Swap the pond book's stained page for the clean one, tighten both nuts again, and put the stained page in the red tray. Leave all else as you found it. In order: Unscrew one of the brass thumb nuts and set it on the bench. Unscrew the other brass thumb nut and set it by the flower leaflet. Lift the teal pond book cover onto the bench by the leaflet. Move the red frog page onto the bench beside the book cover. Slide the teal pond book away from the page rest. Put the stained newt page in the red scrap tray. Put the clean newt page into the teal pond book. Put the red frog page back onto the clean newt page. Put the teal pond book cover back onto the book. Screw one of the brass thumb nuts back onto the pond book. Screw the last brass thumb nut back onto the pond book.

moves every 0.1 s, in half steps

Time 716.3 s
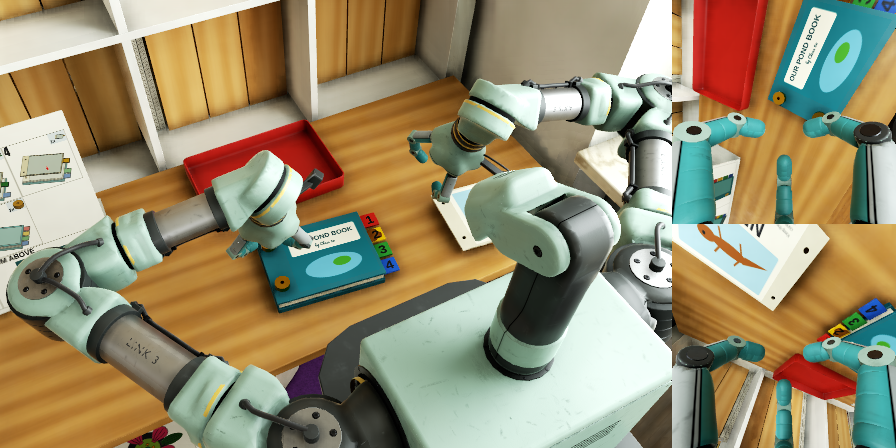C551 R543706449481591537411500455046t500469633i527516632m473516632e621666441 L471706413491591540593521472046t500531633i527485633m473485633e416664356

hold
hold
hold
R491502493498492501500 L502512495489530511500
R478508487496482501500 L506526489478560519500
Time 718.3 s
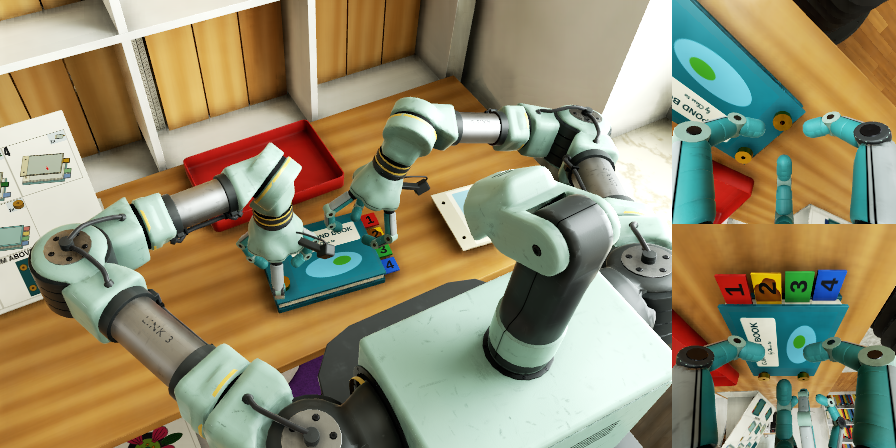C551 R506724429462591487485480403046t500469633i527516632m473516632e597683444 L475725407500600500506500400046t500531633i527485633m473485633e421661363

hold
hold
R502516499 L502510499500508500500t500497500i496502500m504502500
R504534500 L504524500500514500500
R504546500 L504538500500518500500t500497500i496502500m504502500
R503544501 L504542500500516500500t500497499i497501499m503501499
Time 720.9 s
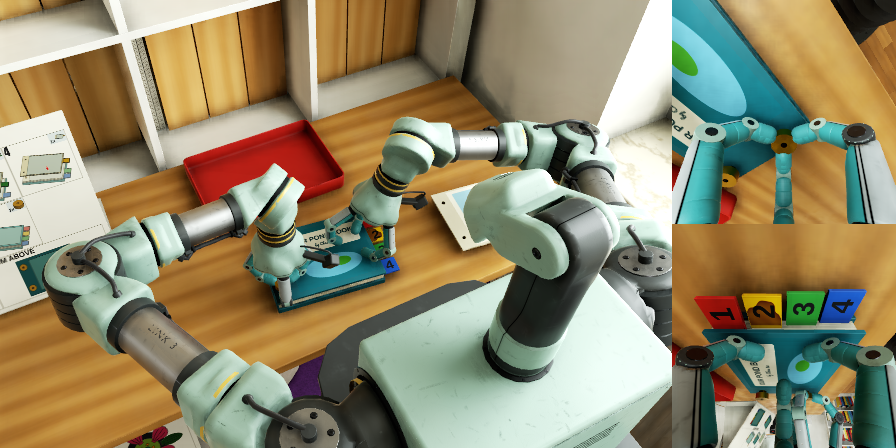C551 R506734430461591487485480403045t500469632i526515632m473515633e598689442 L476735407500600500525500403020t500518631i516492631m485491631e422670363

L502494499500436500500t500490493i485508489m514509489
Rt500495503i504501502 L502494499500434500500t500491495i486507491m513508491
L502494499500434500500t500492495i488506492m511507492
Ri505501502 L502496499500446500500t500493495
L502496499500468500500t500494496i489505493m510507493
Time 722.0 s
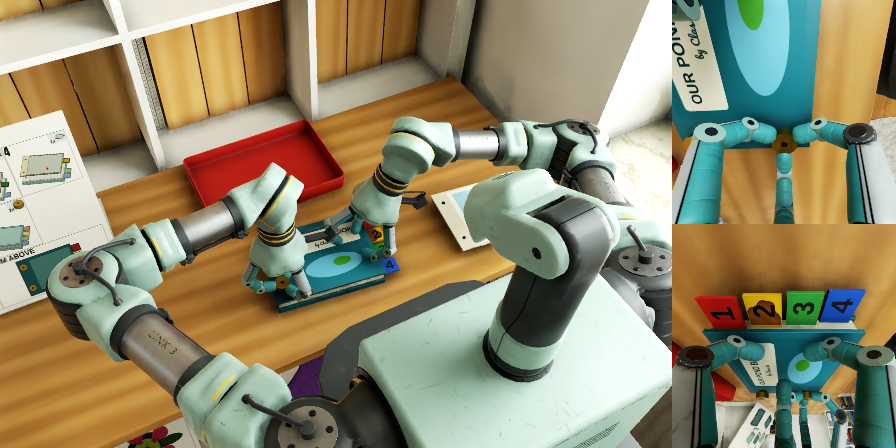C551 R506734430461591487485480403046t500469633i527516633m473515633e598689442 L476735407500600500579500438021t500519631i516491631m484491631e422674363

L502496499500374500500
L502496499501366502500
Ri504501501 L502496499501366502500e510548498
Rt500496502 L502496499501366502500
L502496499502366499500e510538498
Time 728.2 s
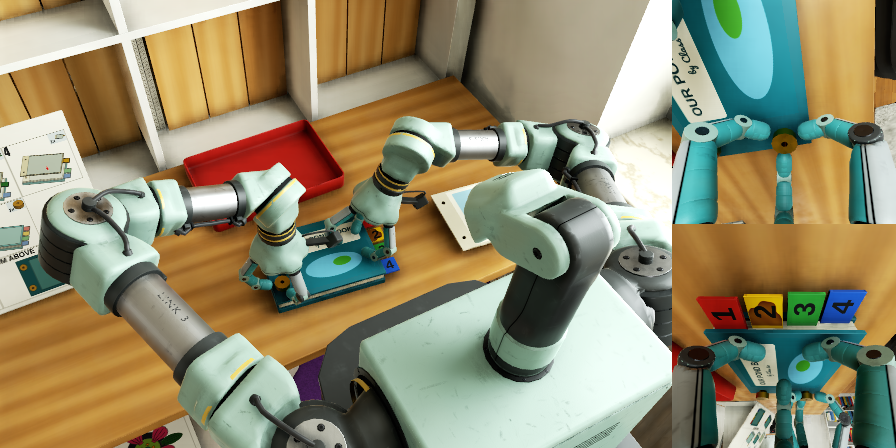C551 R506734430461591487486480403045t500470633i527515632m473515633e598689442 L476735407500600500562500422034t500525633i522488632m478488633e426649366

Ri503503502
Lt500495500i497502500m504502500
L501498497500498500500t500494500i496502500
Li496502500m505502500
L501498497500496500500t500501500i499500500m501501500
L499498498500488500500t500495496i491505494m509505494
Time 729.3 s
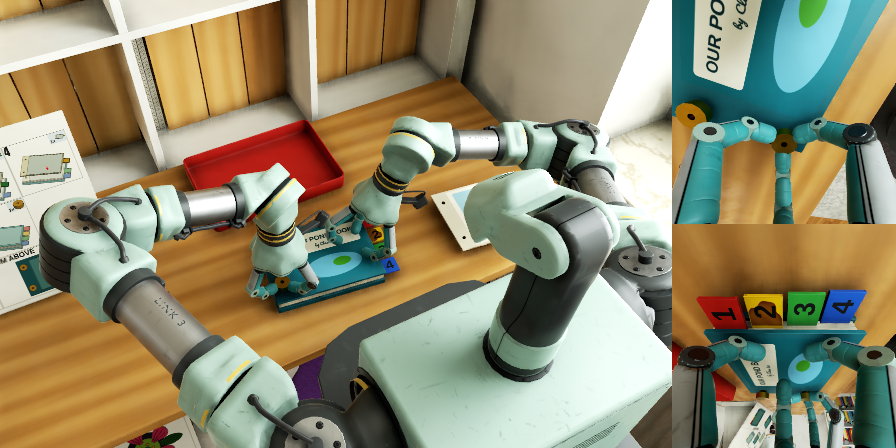C551 R506734430461591487486480403046t500470633i527516633m473515633e598689442 L476735407500600500597500475021t500519631i517492630m485490631e424653366

L502496499500366500500i483508488m515511488
Ri504501502 L502496499500366500500t500488492m516511487
L502496499500368500500t500489493m515511488
L502496499500368500500t500490493i484507489m514510488
L502496499500366500500t500490494i485507490m513510489
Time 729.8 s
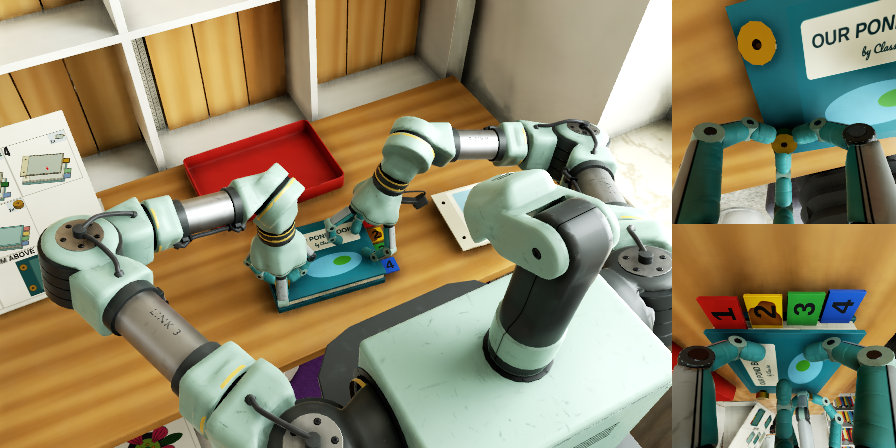C551 R506734430461591487486480403046t500470633i527516633m473515633e598689442 L476735407500600500574500568020t500518631i516491630m485490631e423660364

L502496499500366500500t500491494i485506490m513510490
L502496499500366500500
L502496499500366500500t500491495i486506491m512509491e499542496
L502496499500366500500
L500496500500366500500t500492495
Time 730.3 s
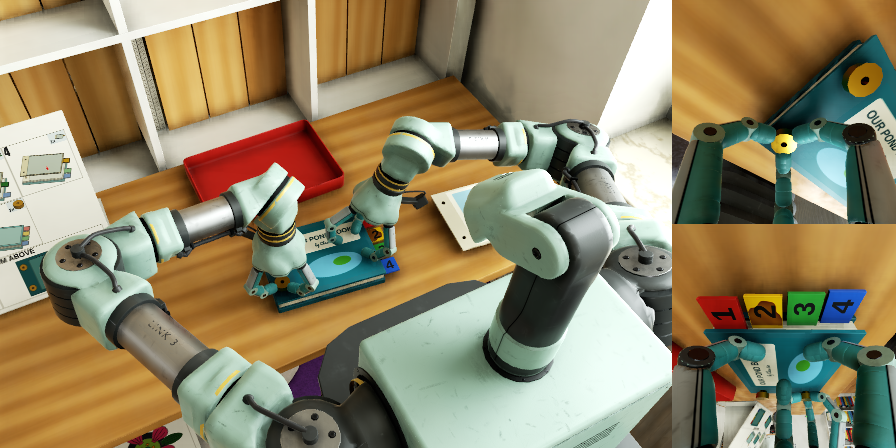C551 R506734430461591487485480403046t500469633i527516633m473515633e598689442 L476735407500600500482500598021t500518631i516491631m485491631e422668363

L500496500500368500500i486505492
L500496500500366500500i487505492m511508492
L500496500500366500500
Ri504500502 L502496499500366500500
L502496499500368500500t500493495m510508492
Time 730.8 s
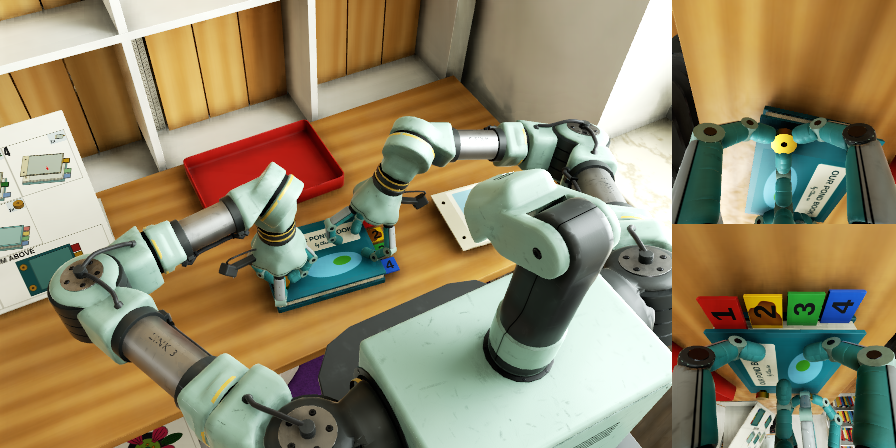C551 R506734430461591487485480403046t500469633i527516633m473515633e598689442 L476735407500600500407500537021t500518631i516491631m485490631e422676362

L502496499500368500500i488504492
L502496499500366500500
L500496500501366502500
L499496498501366502500t500492495i487505492m511508492
L501496497501368502500
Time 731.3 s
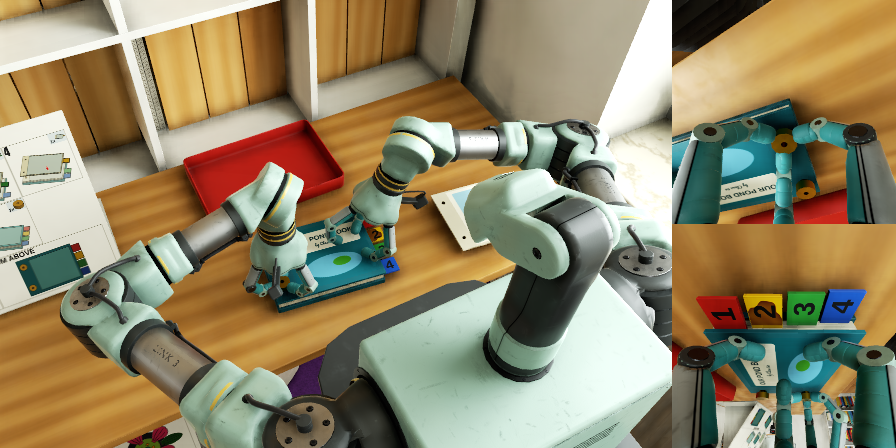C551 R506734430461591487485480403046t500469633i527516633m473515633e598689442 L476735407500600500419500442021t500519631i516491631m484491631e424685362

L501496497502374499500
L501496497502412499500
L501496497500454500500
hold
hold
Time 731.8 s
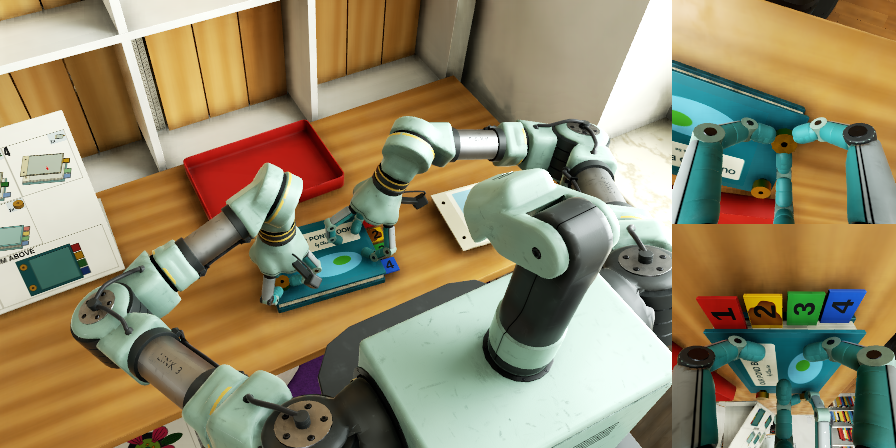C551 R506734430461591487485480403046t500469633i527516633m473515633e598689442 L476735407500600500466500406021t500519631i516491631m484491631e426691361

hold
L501496497500502500500t500496497i493503496m506504496
L501496497500510500500t500501500i499500500m501500500e503504501
L501496497500546500500t500502500i501499500m499499500
L502496499500586500500t500503500i502499500m498499500
Ri504500501 L500498500500616500500t500503500i503499500m498499500
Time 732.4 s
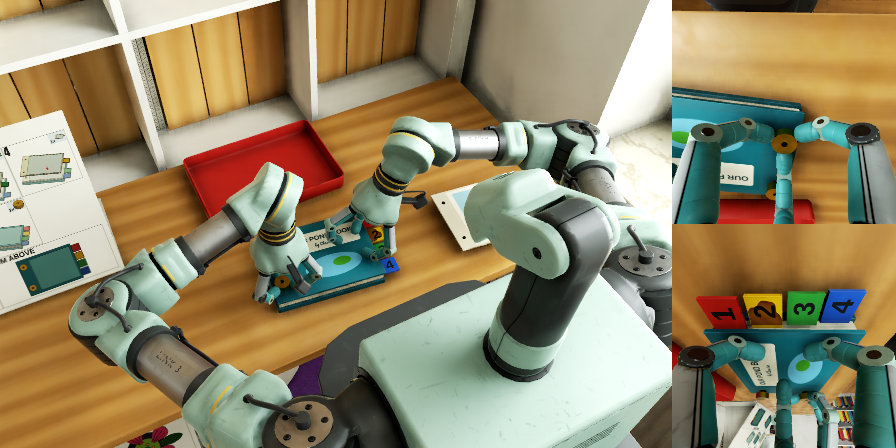C551 R506734430461591487485480403046t500469633i527516633m473515633e598689442 L476735407500600500438500421026t500522631i517490631m482490632e425689361

L500498500500626500500t500503500i503499500m498498500
L499498498500628500500m497498500
L501498497500628500500t500502501i502499501
L501498497500628500500i502499501
L500498500500628500500i502499501
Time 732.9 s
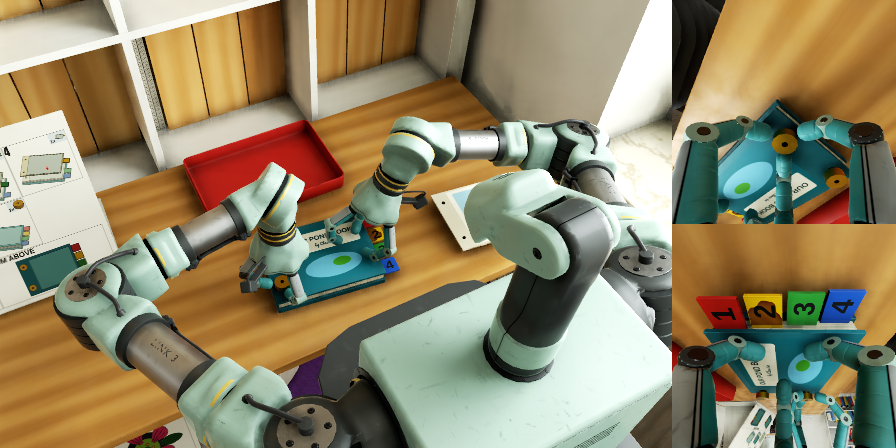C551 R506734430461591487485480403046t500469633i527516632m473515633e598689442 L476735407500600500400500506033t500525632i521488632m479488632e423680362

L500496500500628500500m499500501
L500496500500626500500
L501498497500626500500
L499498498500628500500
L499498498500628500500
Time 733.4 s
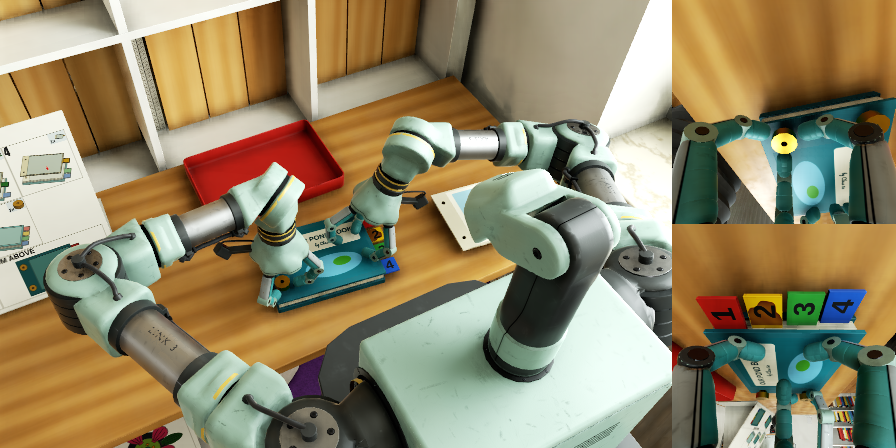C551 R506734430461591487485480403046t500469633i527516632m473515633e598689442 L476735407500600500448500585034t500525632i522488632m478488633e422671363

L500496500500628500500
Ri503500502 L502498499500628500500
Rt500498502 L501498497500628500500
L501498497500628500500
L499496498500628500500
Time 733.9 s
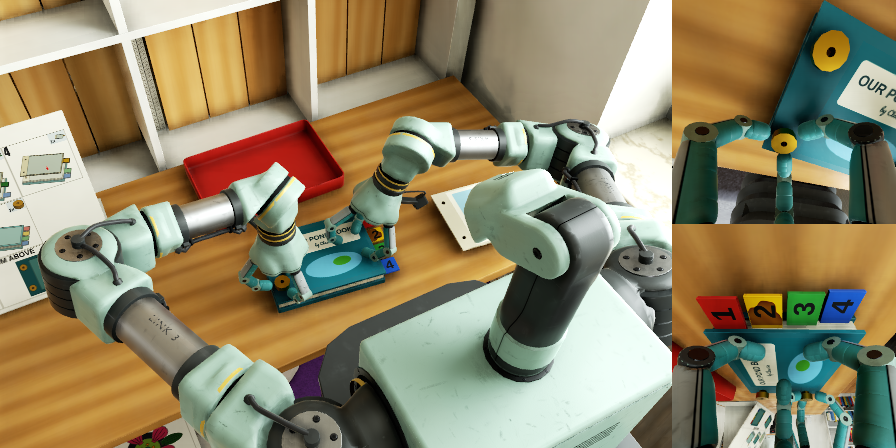C551 R506734430461591487485480403046t500469633i527516633m473515633e598689442 L476735407500600500541500591034t500525632i522488632m478488633e422663364

L500498500500628500500
L500498500500626500500
L502498499500626500500
L501498497500628500500
L501496497500628500500
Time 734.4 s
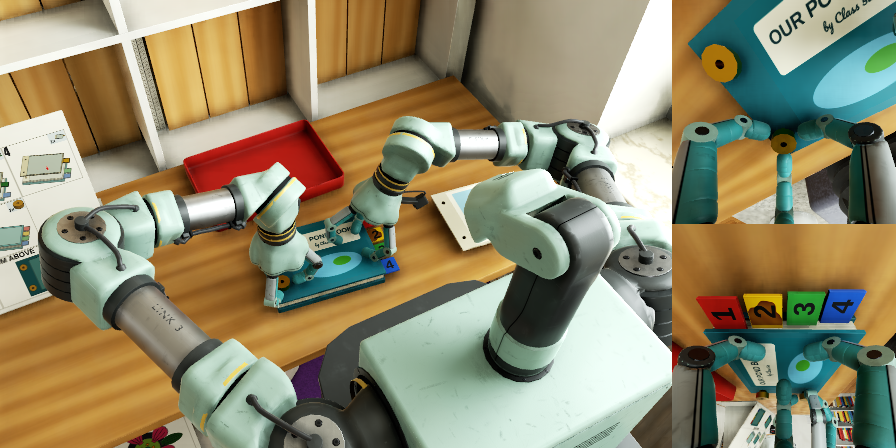C551 R506734430461591487485480403046t500469633i527516633m473515633e598689442 L476735407500600500598500519034t500525632i522488632m478488633e424656365

L499498498500628500500
L500498500500628500500
L499498498500628500500
L502498499500628500500
L501496497500620500500
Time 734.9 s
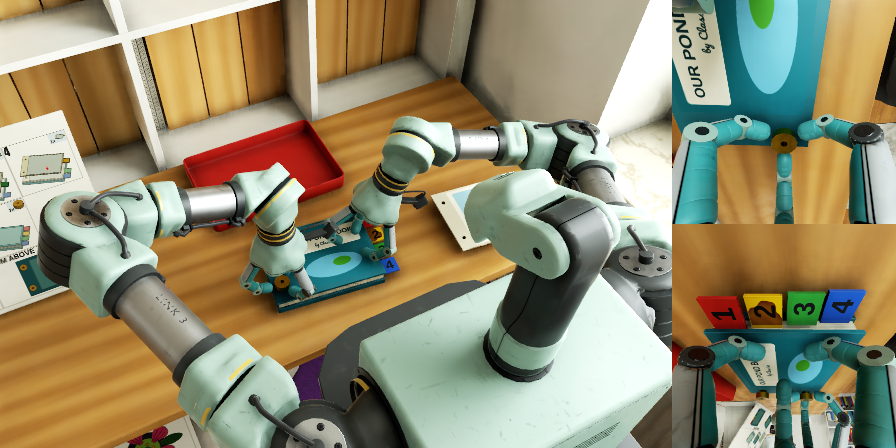C551 R506734430461591487485480403046t500469633i527516633m473515633e598689442 L476735407500600500578500437034t500525632i522488632m478488633e425650366

L502498499500584500500
L499498498500544500500
hold
hold
hold
L502498499500498500500t500495500i497502500m504502499
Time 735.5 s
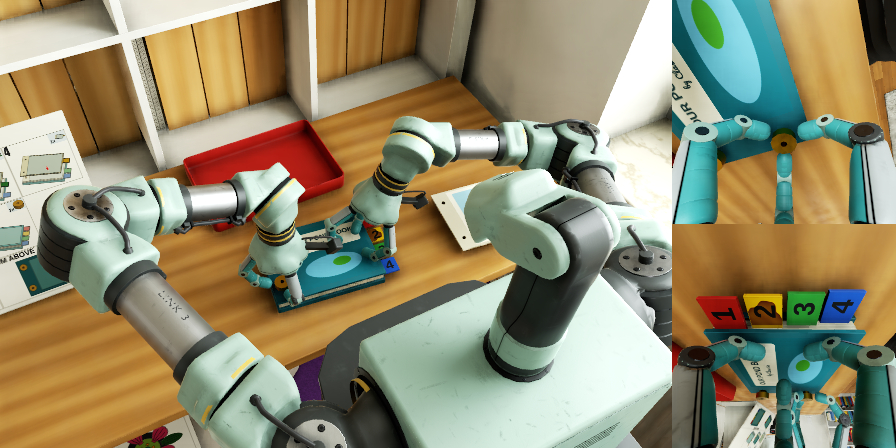C551 R506734430461591487485480403046t500469633i527516633m473515633e598689442 L476735407500600500549500413034t500525632i522488632m478488633e426648366

L502498499500496500500i496502500m505502499
Ri502500501 L502498499500494500500t500495500m505502500
L499498498500488500500t500501500i499500500m501500500
L499498498500454500500t500495497i492504495m508505495
L499498498500414500500t500489493i485509489m515509488
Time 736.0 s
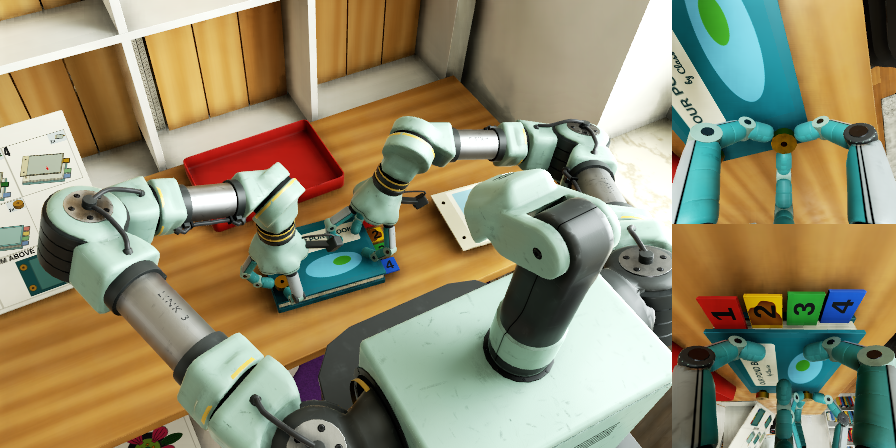C551 R506734430461591487486480403046t500469633i527516633m473515633e598689442 L476735407500600500557500418025t500521632i517490632m483490632e426648366

L502498499500384500500t500490494i487508491m514508490
L502496499500374500500t500490494i486508490m514509490
Rt500497502 L502496499500372500500t500489493i484508489m515510489
L502496499500372500500t500488493i483508488m516510488
L502496499501372502500t500488492i482509487m516511487
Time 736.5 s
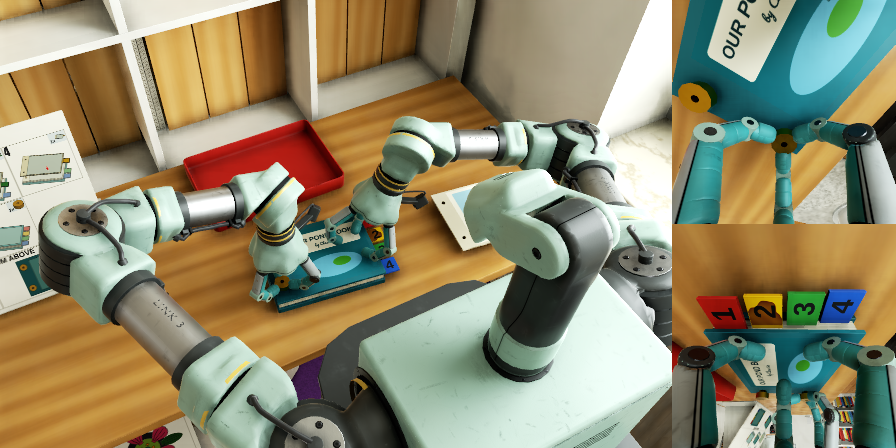C551 R506734430461591487485480403046t500469633i527516633m473515633e598689442 L476735407500600500600500495021t500518631i516491631m485490631e424654365

L502496499501372502500
L502496499500372500500i483508487
L502496499502372499500t500490493i484507489m515510489
L502496499502372499500t500491494i485507490m514510490
L502496499500372500500i486506490m513509490
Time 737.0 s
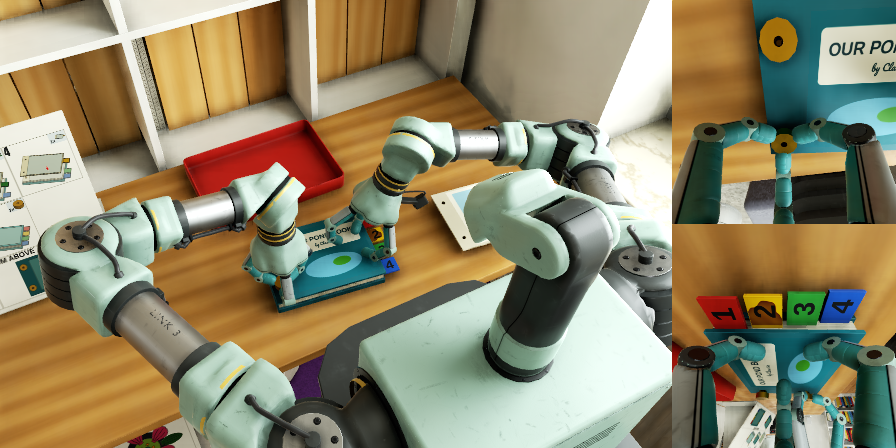C551 R506734430461591487485480403046t500469633i527516633m473515633e598689442 L476735407500600500561500579021t500518631i516491631m485490631e423660364

L502496499500372500500i486506491m512509491
L502496499500372500500t500492494
L502496499502372499500t500492495i487505492m511508492e498544494
L502496499502372499500
L502496499500372500500
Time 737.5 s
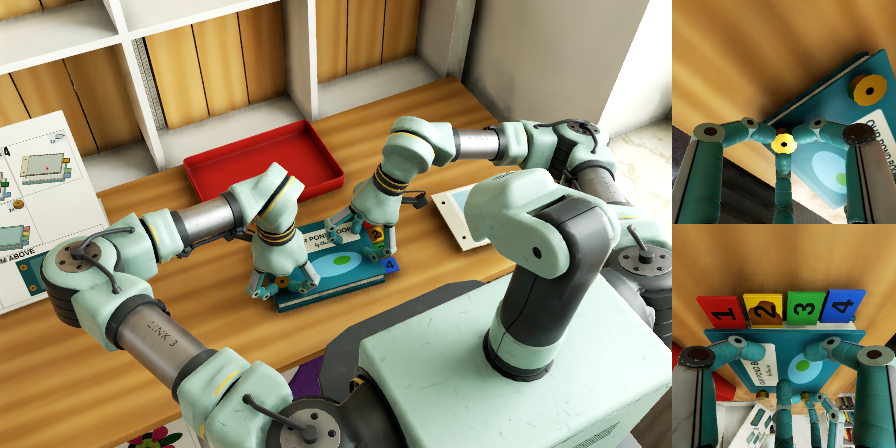C551 R506734430461591487485480403046t500469633i527515633m473515633e599689442 L476735407500600500470500595021t500518631i516491631m485490631e422669363

L502496499500372500500
L502496499500372500500t500493495m510508492
L500496500500372500500i488504492
L500496500500372500500i488504493m510508493
L500496500500372500500
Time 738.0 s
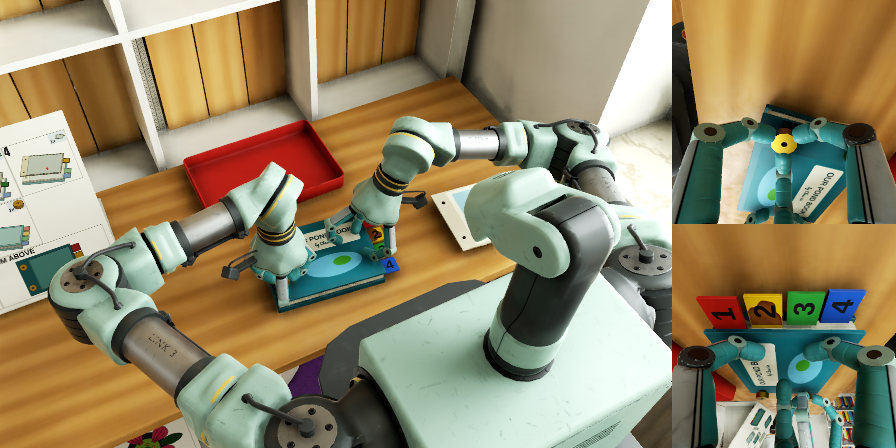C551 R506734430461591487486480403046t500469633i527515633m473515633e599689442 L476735407500600500404500530021t500519631i516491631m484490631e422677362

L502496499501372502500
L502496499501372502500
L501496497500372500500
L501496497500372500500
L501496497500372500500
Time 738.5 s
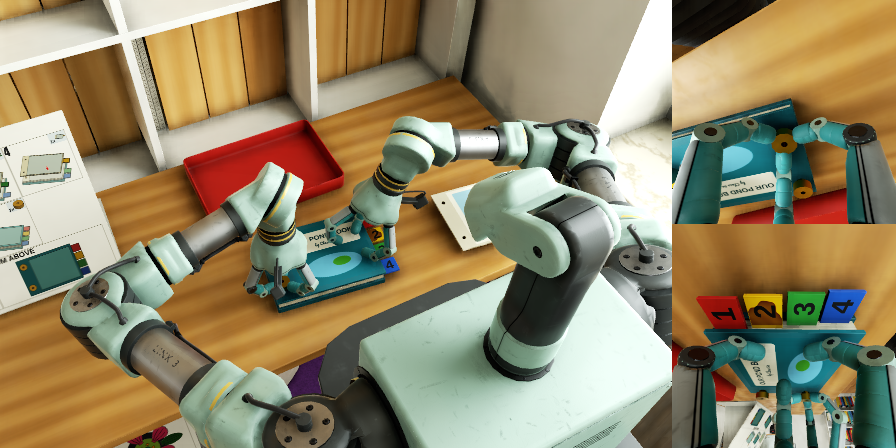C551 R506734430461591487486480403046t500469633i527516633m473515633e598689442 L476735407500600500421500438021t500519631i516491631m484491631e424686361

L501496497500378500500
L501496497500414500500
L501496497500456500500
hold
Ri501500501
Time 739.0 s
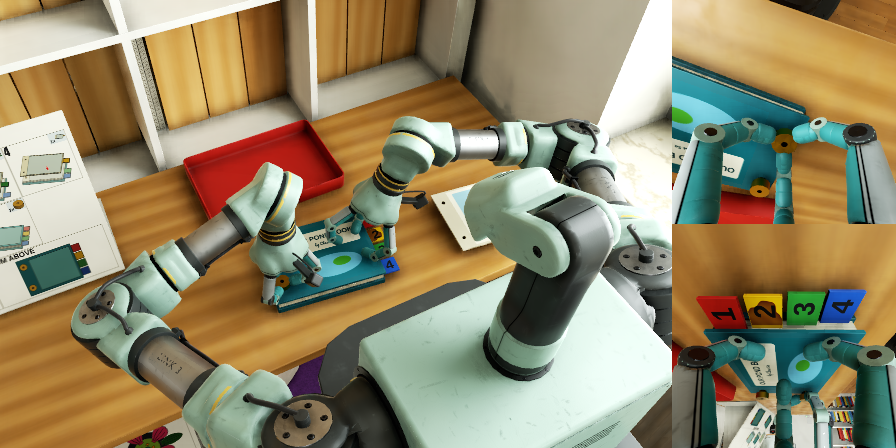C551 R506734430461591487486480403046t500469633i527516633m473515633e599689442 L476735407500600500468500405021t500519631i516491631m484491631e426691361

hold
Lt500494497i491503495m508506495
L501496497500502500500t500498499i497501499m503502499
L501496497500510500500t500501500i501500500m499500500
L500496500500550500500t500502500i502499500m498499500
L500498500500592500500t500503499i503499499m498499499
L500498500500624500500t500504499i503498499m498498499
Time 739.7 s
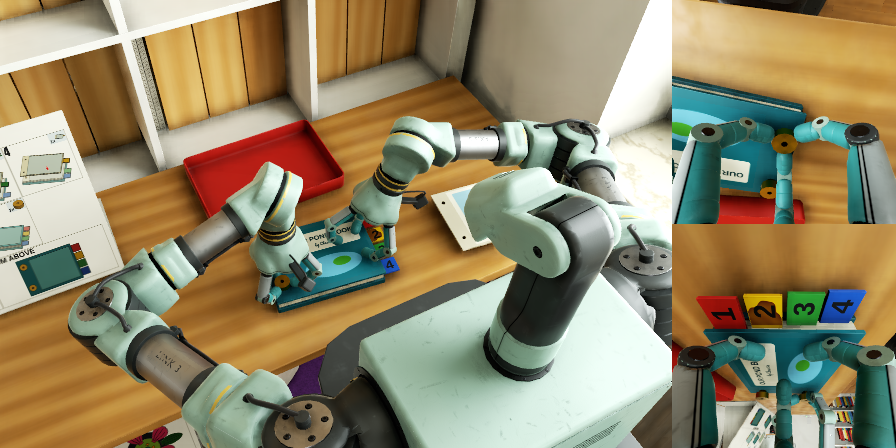C551 R506734430461591487486480403046t500469633i527515633m473515633e598689442 L476734407500600500453500411025t500521632i517490631m482490632e425688361

L499498498500634500500i503499500
Ri501500500 L501498497500638500500t500503501i502499501m498498501
L499498498500638500500i502499501m498499501
L502498499500638500500i502499501
L500498500500636500500
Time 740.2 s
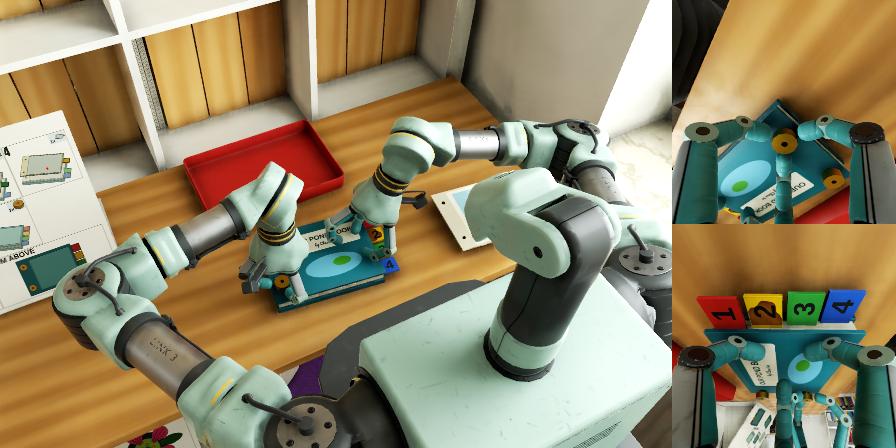C551 R506734430461591487486480403046t500469633i527516632m473515633e598689442 L476735407500600500400500503033t500525632i521488632m479488632e423678362

L500498500500636500500i501499501
L499498498500638500500
Ri501500501 L499496498500638500500
L501496497500638500500
L501496497500636500500
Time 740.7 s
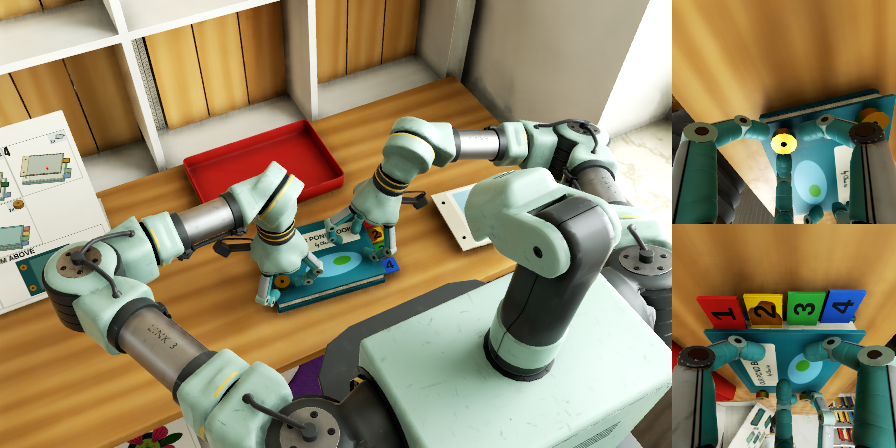C551 R506734430461591487486480403046t500469633i527516632m473515633e599689442 L476734407500600500452500587034t500525632i522487632m479488632e422669363

L502498499500638500500
L500498500500638500500
L500498500500638500500
L499498498500636500500
L501498497500636500500
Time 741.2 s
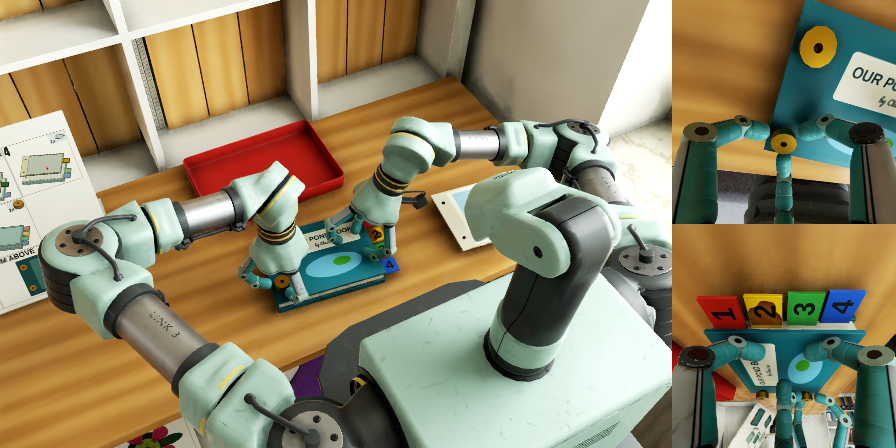C551 R506734430461591487486480403046t500469633i527516633m473515633e599689442 L476734407500600500541500591034t500525632i522487632m479488632e423660364

L501498497500638500500
L502498499500638500500
L500498500500638500500
L500498500500636500500
L499496498500638500500
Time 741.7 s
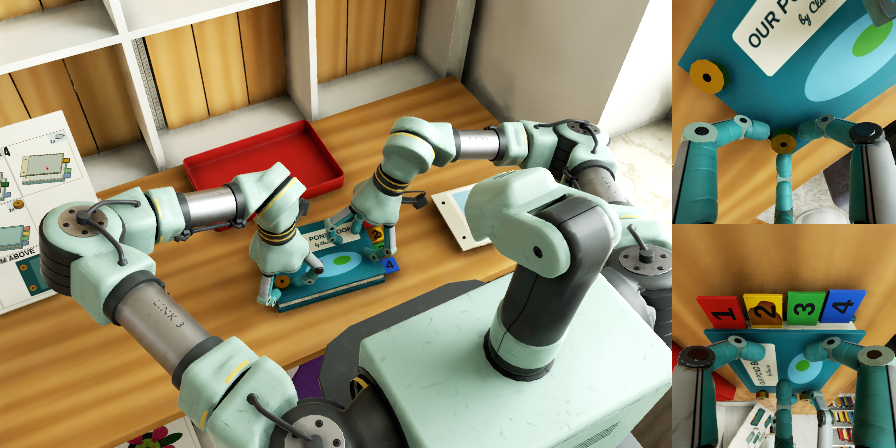C551 R506734430461591487486480403046t500469633i527516633m473515633e599689442 L476734407500600500600500501034t500525632i522487632m479488632e424653366

L501498497500638500500
L501498497500638500500e508478503
L502498499500630500500
L500498500500590500500
L500496500500546500500
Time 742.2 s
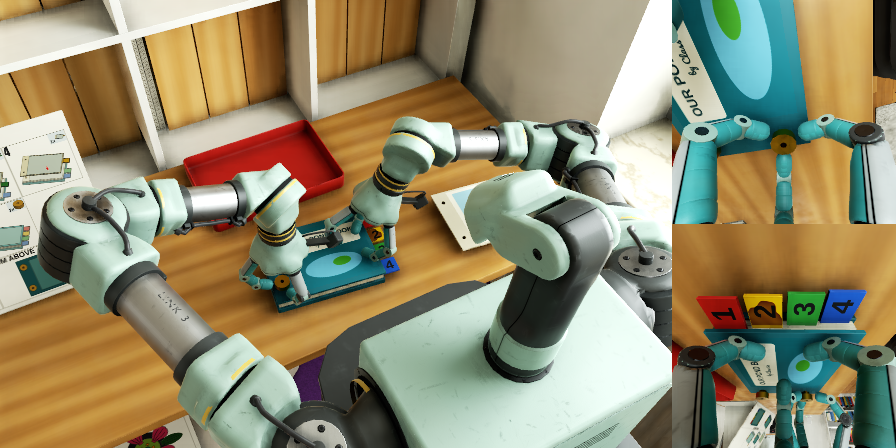C551 R506734430461591487486480403046t500469633i527516633m473515633e598689442 L476734407500600501557500418034t500525632i522487632m479488632e426648366

hold
hold
Ri501499501
Lt500496500i497502500m503502500
Lt500495500i496503500m504502500
L501498497500498500500
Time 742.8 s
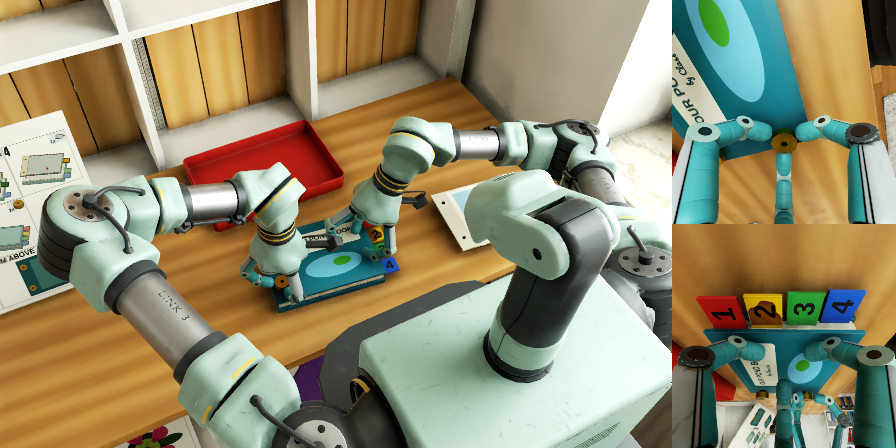C551 R506734430461591487486480403046t500469633i527515633m473515633e598689442 L476734407500600500552500415027t500522632i519489633m481489632e426647366

L501498497500496500500t500497500i496502500m503502500
L499498498500488500500t500499499i496502498m504502498
L499498498500454500500t500493495i488507492m512507492
L499498498500414500500t500490493i485509488m516509488
L501498497500384500500t500489493i484509487m516510488
